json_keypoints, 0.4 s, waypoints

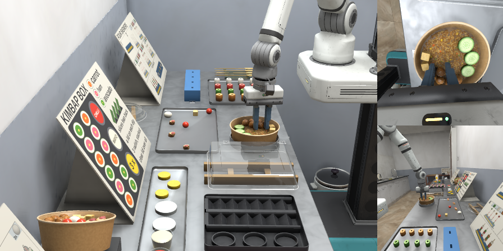R 362 405 55, 0 1 -100, 99 15 0, 23. Base. Camera 558 1808 664, 2 -92 -40, -100 -2 0
{"arm": {"points": [361.7, 404.3, 175.1, 341.1, 402.1, 55.0, 383.1, 408.5, 55.2]}, "base": [0.0, 0.0, 0.000]}

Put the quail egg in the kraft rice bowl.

{"arm": {"points": [374.8, 397.2, 204.9, 348.3, 395.3, 84.8, 402.6, 399.7, 85.1]}}
